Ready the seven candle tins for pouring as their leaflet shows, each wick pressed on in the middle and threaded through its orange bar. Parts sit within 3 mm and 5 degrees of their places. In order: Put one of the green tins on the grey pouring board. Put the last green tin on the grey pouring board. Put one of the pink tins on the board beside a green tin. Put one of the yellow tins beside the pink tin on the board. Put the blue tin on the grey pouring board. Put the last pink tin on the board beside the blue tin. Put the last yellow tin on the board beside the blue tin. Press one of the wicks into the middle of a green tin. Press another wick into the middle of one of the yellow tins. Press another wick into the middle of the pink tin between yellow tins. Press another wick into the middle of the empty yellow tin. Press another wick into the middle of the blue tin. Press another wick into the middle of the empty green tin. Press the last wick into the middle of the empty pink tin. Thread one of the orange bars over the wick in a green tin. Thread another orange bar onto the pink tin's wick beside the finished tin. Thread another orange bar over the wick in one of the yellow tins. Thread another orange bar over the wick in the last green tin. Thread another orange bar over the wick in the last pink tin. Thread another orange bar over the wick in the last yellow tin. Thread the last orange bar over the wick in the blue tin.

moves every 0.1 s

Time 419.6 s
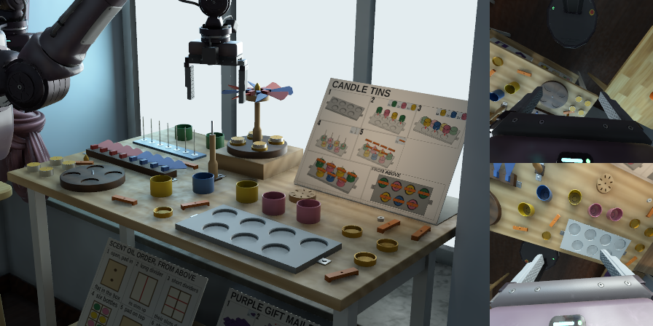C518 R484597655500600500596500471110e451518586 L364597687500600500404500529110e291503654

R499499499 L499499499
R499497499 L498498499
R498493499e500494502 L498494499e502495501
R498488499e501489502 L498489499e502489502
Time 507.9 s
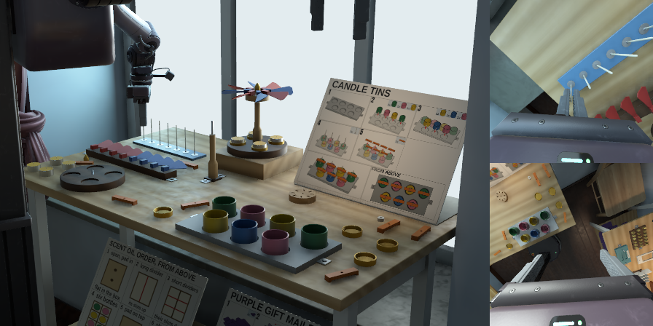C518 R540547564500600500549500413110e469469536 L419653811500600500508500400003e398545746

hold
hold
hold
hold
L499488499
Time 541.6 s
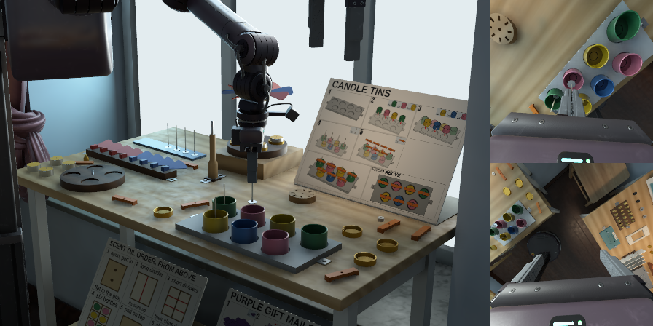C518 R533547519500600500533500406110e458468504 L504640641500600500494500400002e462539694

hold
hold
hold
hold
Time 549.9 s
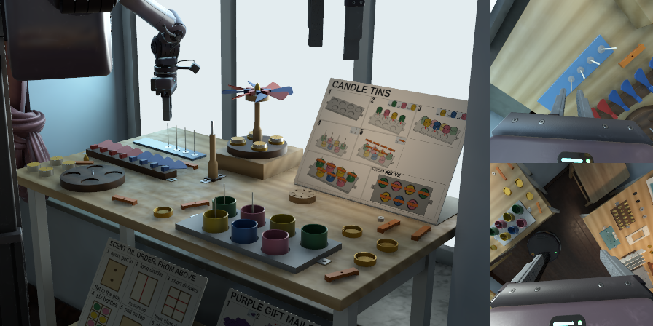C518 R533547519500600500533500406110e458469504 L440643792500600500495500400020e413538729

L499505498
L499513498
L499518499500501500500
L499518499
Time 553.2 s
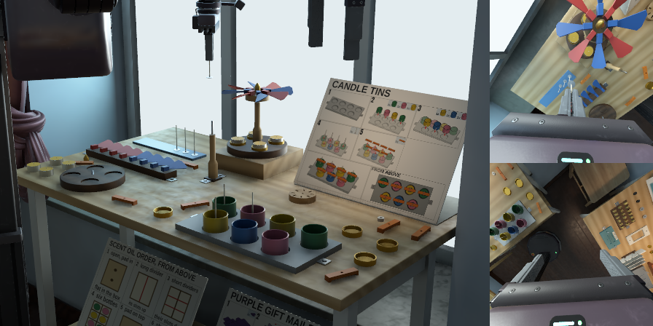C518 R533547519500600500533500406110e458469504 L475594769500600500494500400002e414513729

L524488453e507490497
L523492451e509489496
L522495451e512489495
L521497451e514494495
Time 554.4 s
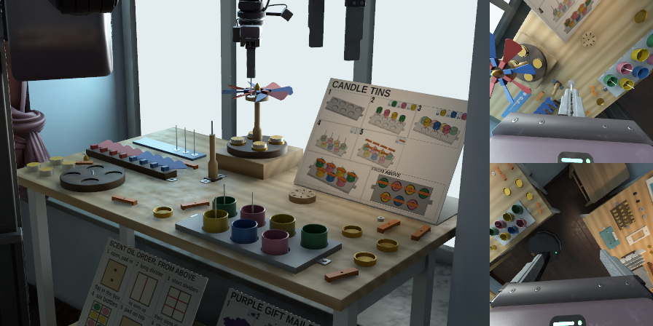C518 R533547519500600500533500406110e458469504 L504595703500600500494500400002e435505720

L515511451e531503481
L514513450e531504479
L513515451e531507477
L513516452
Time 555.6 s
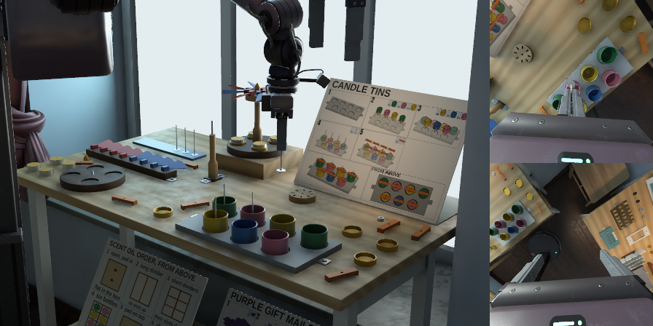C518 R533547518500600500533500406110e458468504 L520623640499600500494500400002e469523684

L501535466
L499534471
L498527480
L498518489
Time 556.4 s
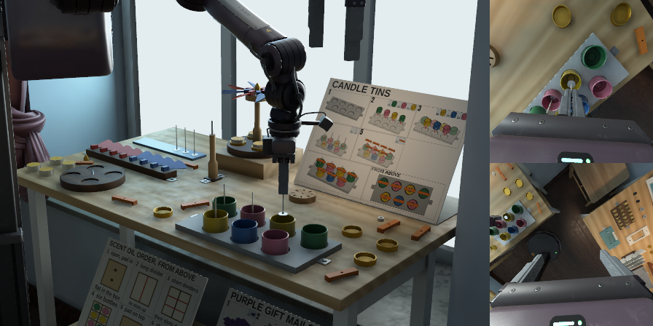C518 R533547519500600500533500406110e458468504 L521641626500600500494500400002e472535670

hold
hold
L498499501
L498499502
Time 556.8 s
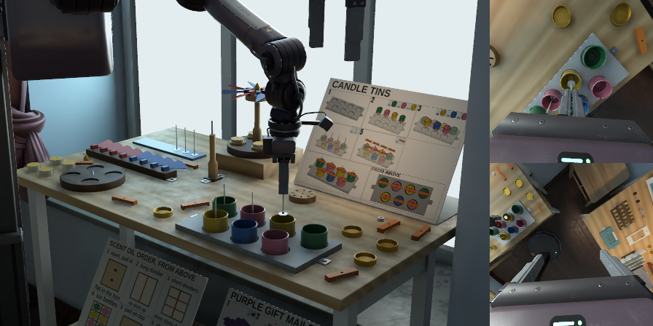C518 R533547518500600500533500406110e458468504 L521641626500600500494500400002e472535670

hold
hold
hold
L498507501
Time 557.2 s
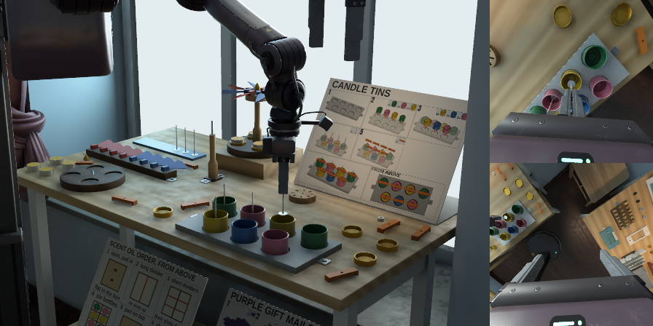C518 R533547518500600500533500406110e458468504 L521641626500600500494500400002e472535670

L498515501
L498519500
L498519501
L499517501
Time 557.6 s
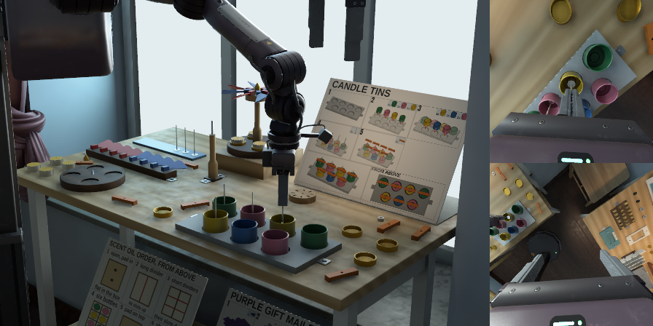C518 R533547518500600500533500406110e458468504 L521649626500600500494500400002e472540667

L499513500
L498509501
L498507501
L498504501
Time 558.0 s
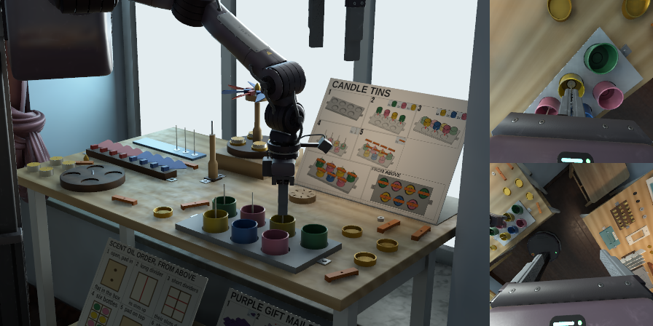C518 R533547518500600500533500406110e458468504 L521653626500600500494500400002e471543665

L498504501500500500518
L498504501500500500500
hold
hold
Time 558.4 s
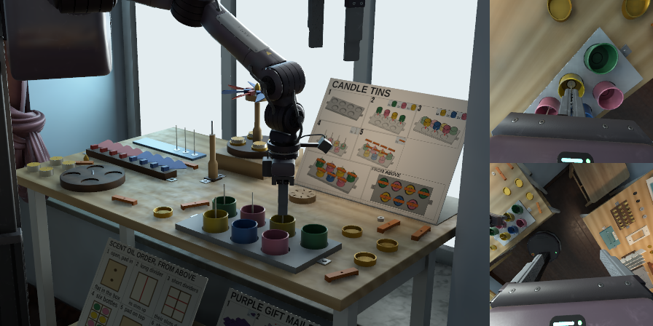C518 R533547518500600500533500406110e458468504 L521653626500600500494500400002e471543665

hold
hold
hold
L499500500
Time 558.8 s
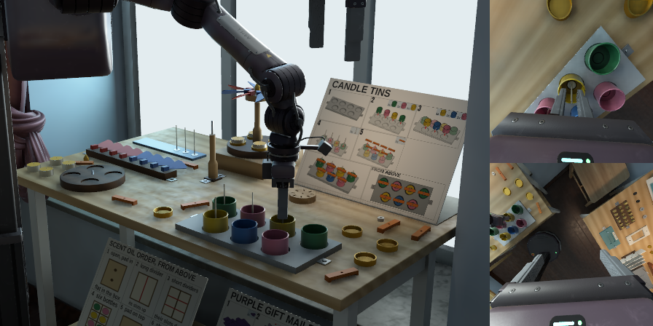C518 R534547518500600500533500406110e458468504 L521654626500600500494500400020e471544665

hold
hold
hold
hold
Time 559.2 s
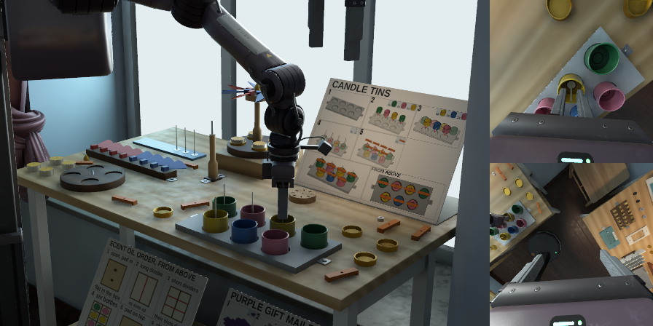C518 R533547518500600500533500406110e458468504 L521654626500600500494500400020e471544665

hold
L498489501
L498478501
L499470502
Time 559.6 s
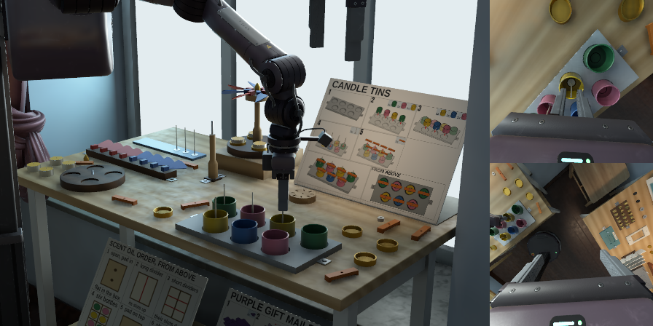C518 R533547518500600500533500406110e458468504 L521648626500600500494500400020e472541667

L497467505
L496466517
L494467530
L493470539
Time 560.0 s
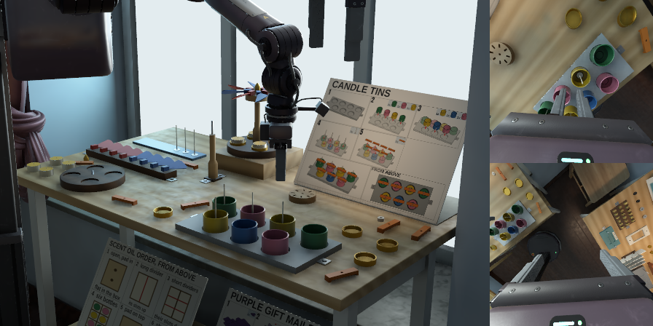C518 R533547518500600500533500406110e458468504 L519633635500600500494500400020e471531678

L491473544
L490476546
L490479547
L489481547
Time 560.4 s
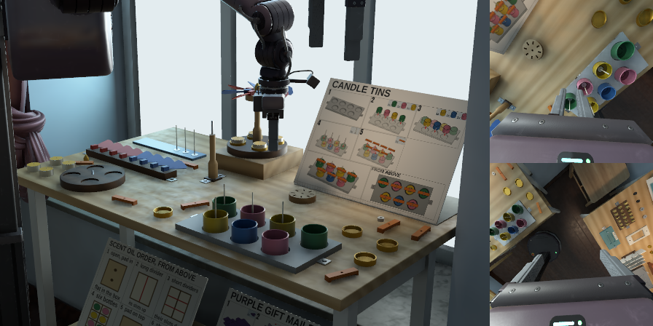C518 R533547519500600500533500406110e458468504 L515623656500600500494500400020e463523695

L488481548
L488482548
L487483548e478485523
L486484548
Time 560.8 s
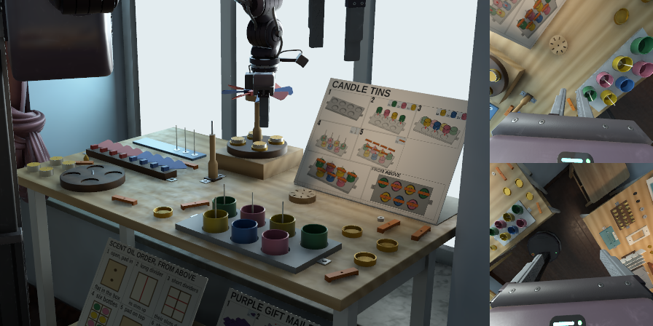C518 R533547518500600500533500406110e458469504 L510615677500600500494500400020e452516709

L486484549
L485485549
L485486548
L484487548
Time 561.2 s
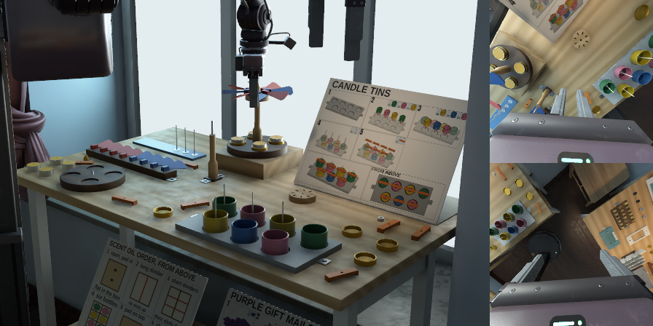C518 R533547518500600500533500406110e458469504 L505610696500600500494500400020e439512719

L483488549
L483488548
L482489548e480495509
L481491548e482494507
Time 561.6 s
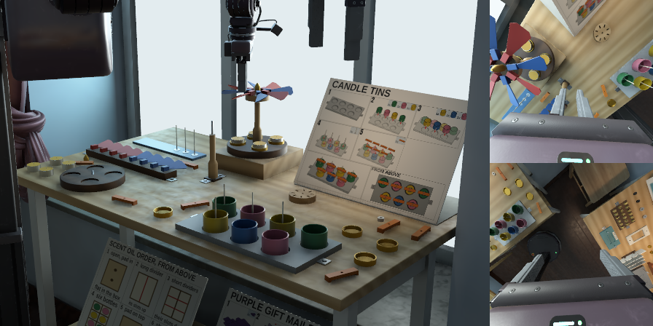C518 R533547519500600500533500406110e458469504 L497604720500600500494500400020e428510724

L480492548
L479494547
L479496547
L478498547
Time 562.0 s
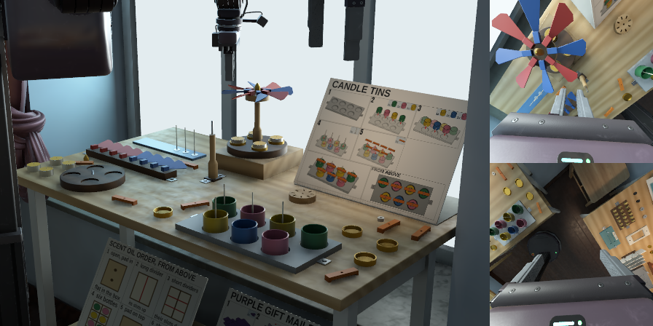C518 R533547519500600500533500406110e458469504 L489602739500600500494500400020e419510728

L477500547
L476503546
L474507544
L473510542
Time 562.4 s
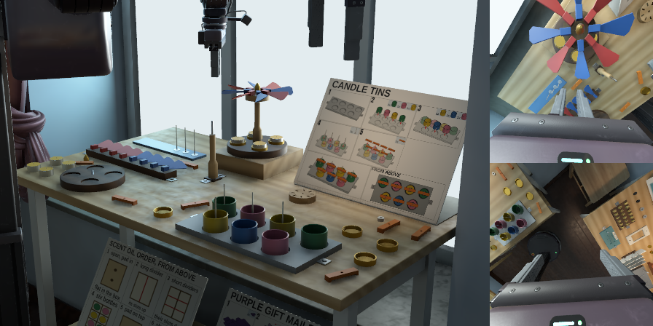C518 R533547519500600500533500406110e458468504 L478604760500600499494499400020e414512729

L473514541
L472518538
L471522535e503519501
L471528530e503524501
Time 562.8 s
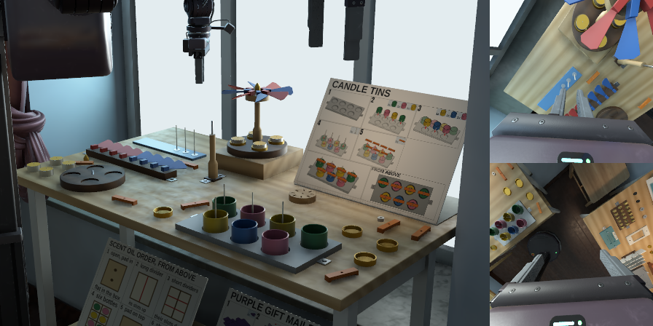C518 R533547519500600500533500406110e458469504 L464614779500600499494499400020e413518730

L471533525e504525499
L472537519
L473540513
L476540506
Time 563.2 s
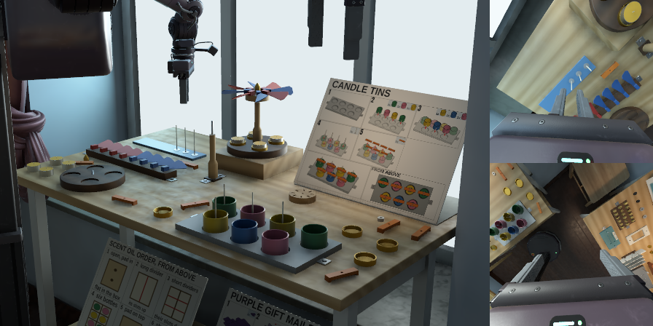C518 R533547519500600500533500406110e458469504 L452631787500600499494499400020e414528730

L480537501
L486529497
L491519496
L496508497
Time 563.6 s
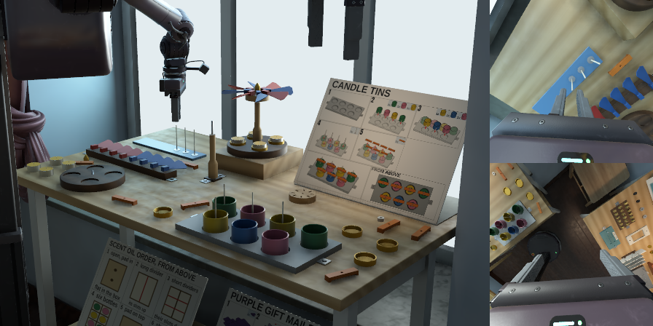C518 R533547519500600500533500406110e458469504 L447643786500600500494500400020e413535729

L498501498
hold
hold
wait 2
L500499498
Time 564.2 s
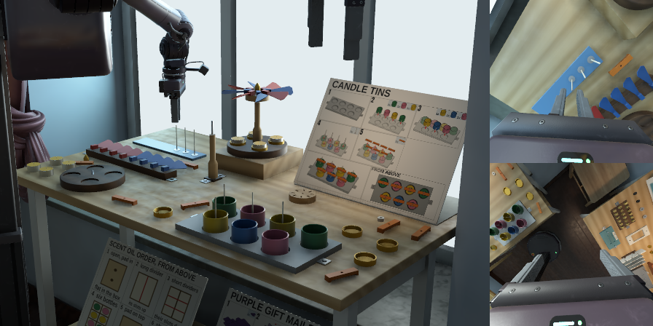C518 R533547519500600500533500406110e458469504 L447643786500600500494500400020e413535729

hold
L500498498
L500498498
hold
hold
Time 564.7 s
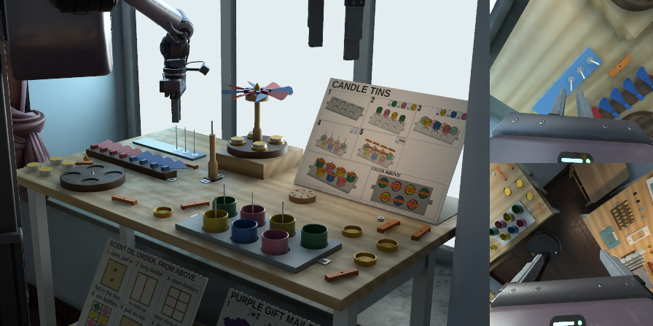C518 R533547519500600500533500406110e458469504 L447643786500600500494500400020e413535729

L499506498
L498513498
L498517499
L499518499
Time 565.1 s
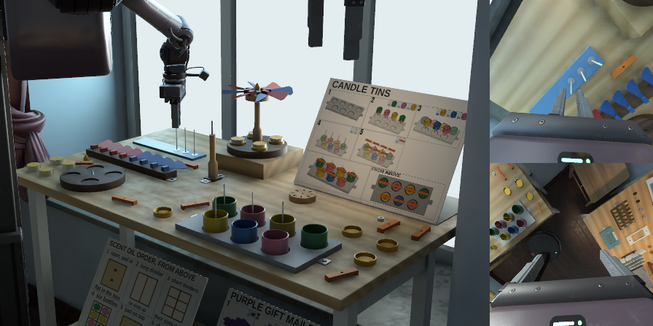C518 R533547519500600500533500406110e458469504 L447648786500600500494500400020e415539728

L499514498
L499508499
L499503499
hold
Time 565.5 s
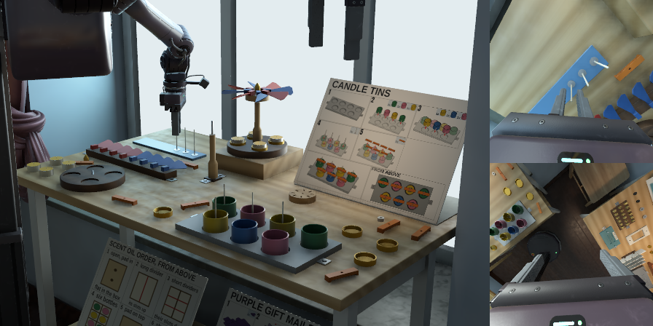C518 R533547519500600500533500406110e458469504 L447653786500600500494500400020e418543726

hold
L499498499500499500480
hold
hold
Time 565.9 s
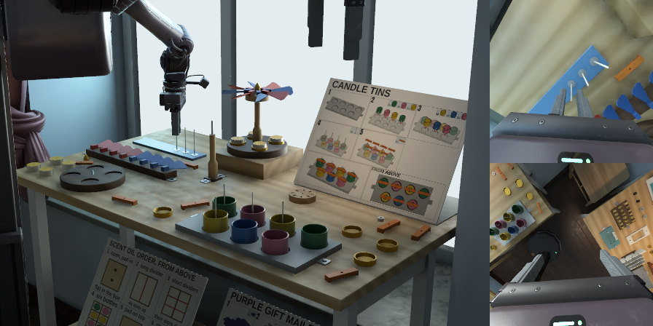C518 R533547519500600500533500406110e458469504 L447653786500600500495500400020e418543726

hold
hold
hold
hold
hold
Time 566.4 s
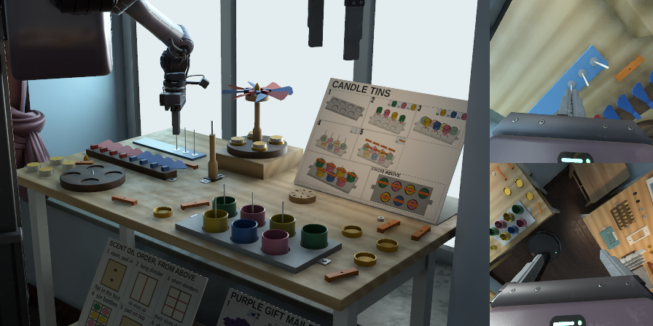C518 R533547519500600500533500406110e458469504 L447653786500600500495500400002e418543726

L500488498
L500476498
L500463499
L503453499
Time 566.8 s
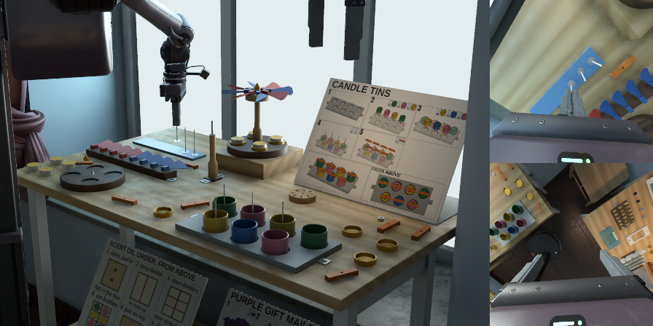C518 R533547519500600500533500406110e458469504 L448644786500600500495500400002e413535729

L507448498
L512448497
L517449497
L521451496
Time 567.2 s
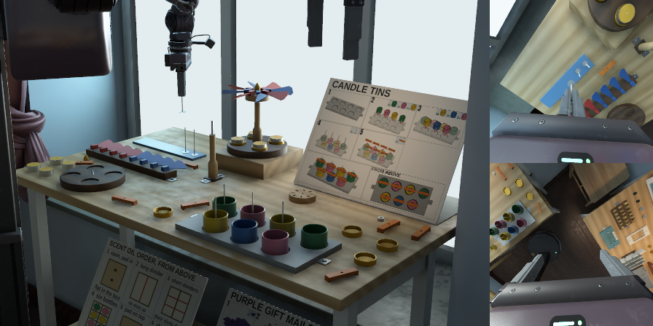C518 R533547519500600500533500406110e458469504 L453621786500600500495500400002e409525731

L526454494
L530457491
L533461486
L536465481
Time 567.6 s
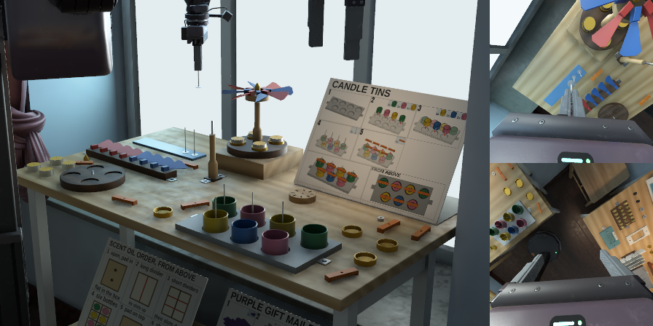C518 R533547519500600500533500406110e458468504 L464604783500600500495500400002e417518729

L536471474
L535477467
L530483461e507486495
L525488456e503485496
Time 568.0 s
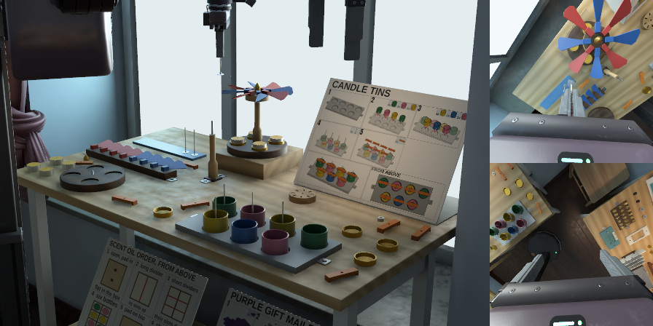C518 R533547519500600500533500406110e458468504 L482592769500600500495500400002e423512727

L519492452e499489498
L515495449e499489498
L512498448
L509501447
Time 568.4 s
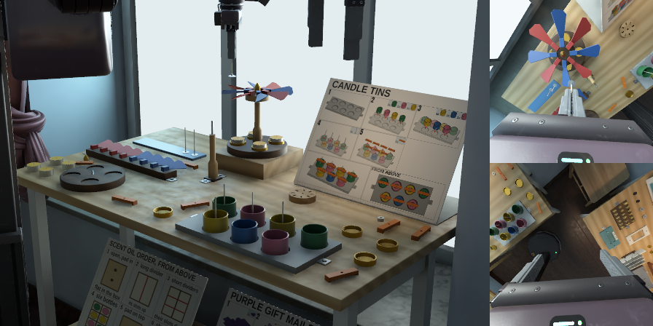C518 R533547519500600500533500406110e458468504 L490590747500600500495500400002e421507726

L506503447e503496498
L504505447e505494497
L503506447e507497497
L502507447e511499496
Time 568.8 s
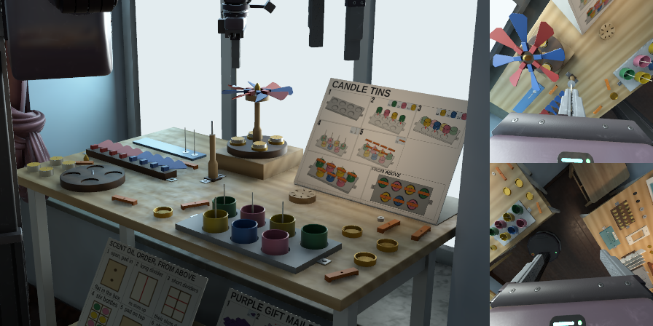C518 R533547519500600500533500406110e458468504 L493592726500600500495500400002e421506726

L501509448
L501510448
L501511448
L500513449
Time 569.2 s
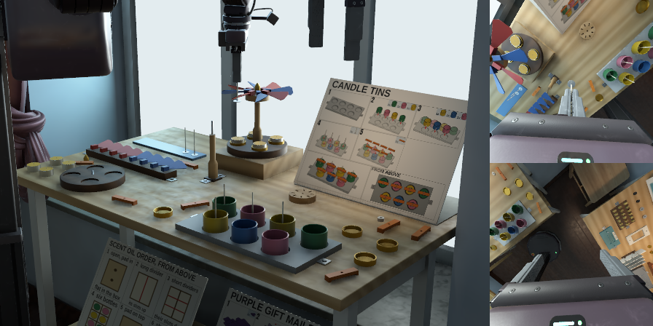C518 R533547519500600500533500406110e458469504 L495597700500600500495500400002e428506724

L500514449
L499514449e527503486
L499516450e529502483
L500518451
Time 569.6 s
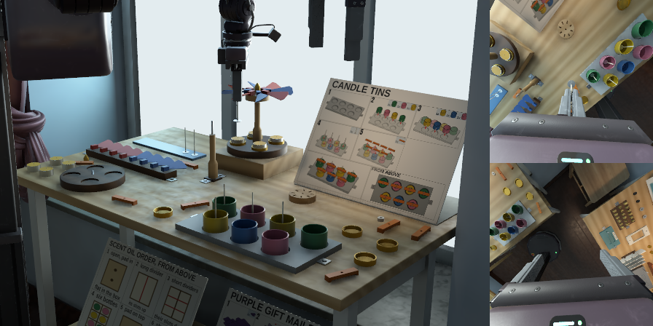C518 R533547519500600500533500406110e458469504 L495604677500600500495500400002e439508718

L501519451
L501521452
L501523453
L501524454
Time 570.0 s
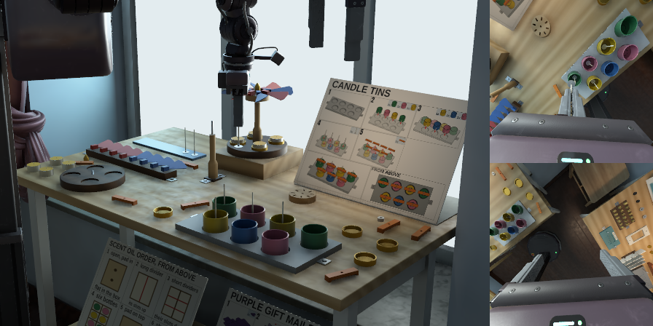C518 R533547518500600500533500406110e458469504 L496613655500600500495500400002e454514707

L502525455
L503526456
L503528457
L503530458
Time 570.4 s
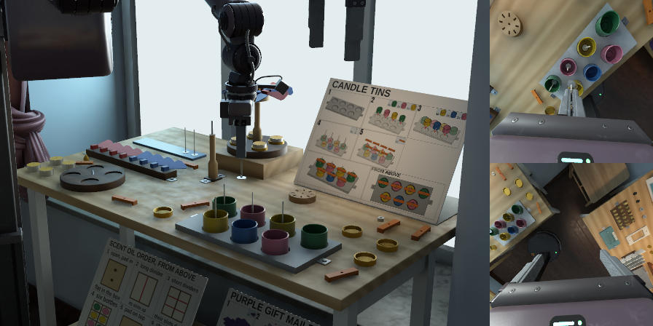C518 R533547518500600500533500406110e458469504 L498624637499600500495500400002e465523692

L503530462
L503529467
L501524476
L500516486
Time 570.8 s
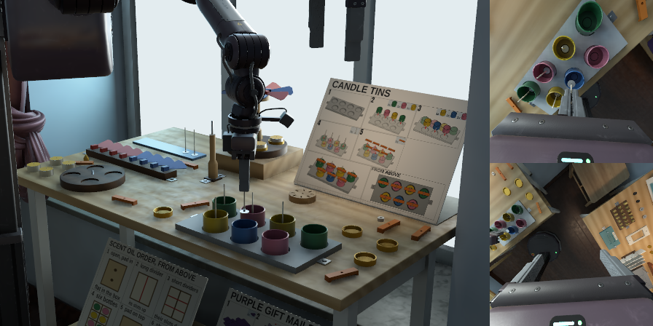C518 R533547518500600500533500406110e458468504 L500637621499600500495500400002e471533678

L500508495
hold
L498499501
hold
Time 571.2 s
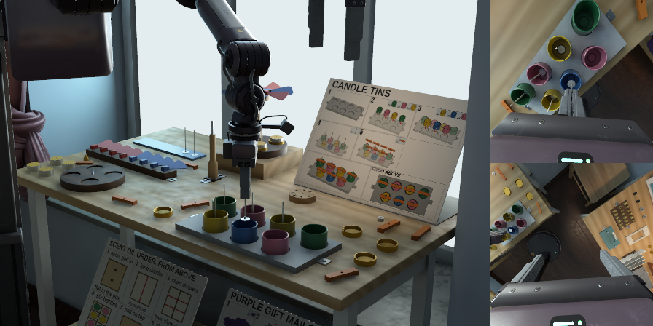C518 R533547519500600500533500406110e458468504 L500641619500600500495500400002e471535676

hold
hold
L498500501
L498500502
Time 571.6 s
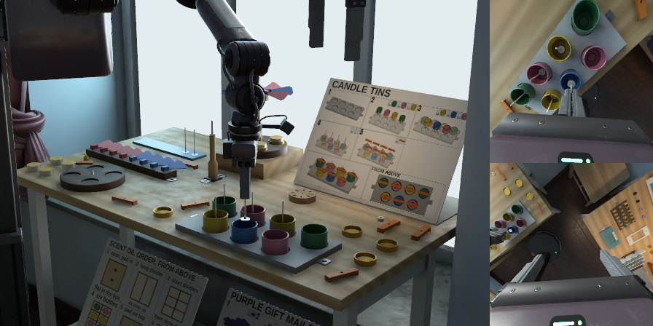C518 R533547518500600500533500406110e458468504 L500641619500600500495500400002e471535676

hold
hold
hold
L498507501
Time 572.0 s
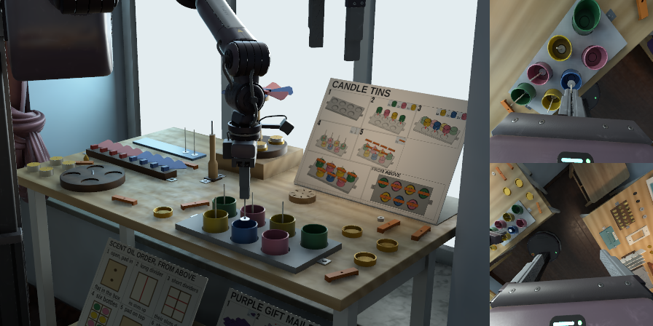C518 R533547518500600500533500406110e458468504 L500641619500600500495500400002e471535676

L498514501
L498519500
L499520501
L499517501
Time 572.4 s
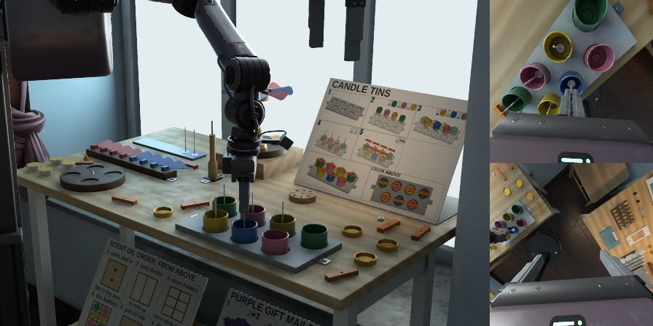C518 R533547518500600500533500406110e458468504 L500649619500600500495500400002e470539674

L499512500
L498510501
L498508501
hold
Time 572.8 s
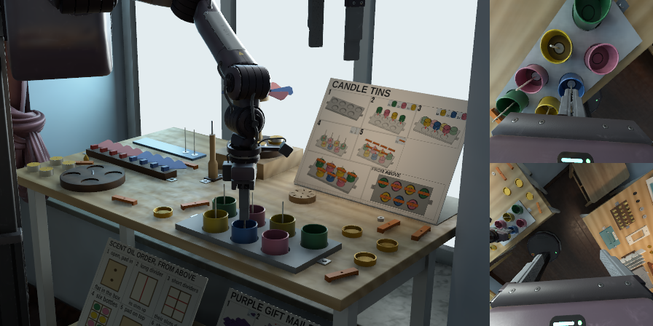C518 R533547518500600500533500406110e458468504 L500653619500600500495500400002e470542673

L498505501500500500518
hold
hold
hold
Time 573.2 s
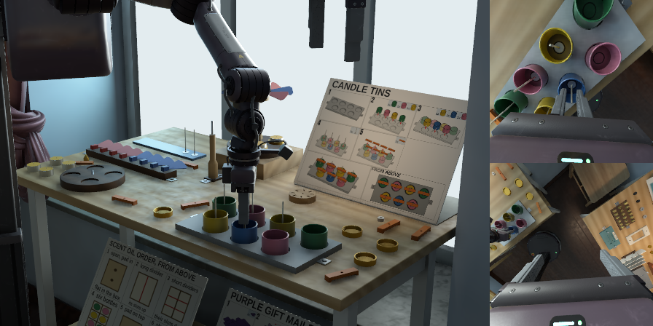C518 R534547518500600500533500406110e458469504 L500655619500600500495500400020e470543673

L499499500
hold
hold
hold
